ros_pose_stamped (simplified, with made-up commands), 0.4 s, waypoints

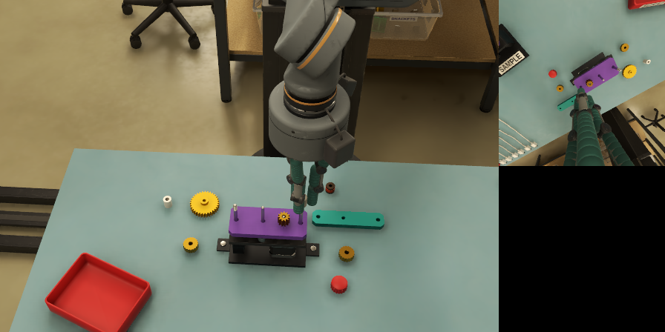R 600 -27 138, -1 0 -100, 17 -98 0, 13. Base. Camera 1155 -46 857, -65 -7 -76, -8 100 -2
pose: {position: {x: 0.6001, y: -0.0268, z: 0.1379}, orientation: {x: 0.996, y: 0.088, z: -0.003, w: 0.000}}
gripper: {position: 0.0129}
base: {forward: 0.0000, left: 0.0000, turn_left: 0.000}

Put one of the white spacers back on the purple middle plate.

pose: {position: {x: 0.6001, y: -0.0267, z: 0.1319}, orientation: {x: 0.996, y: 0.088, z: -0.002, w: 0.000}}
gripper: {position: 0.0095}
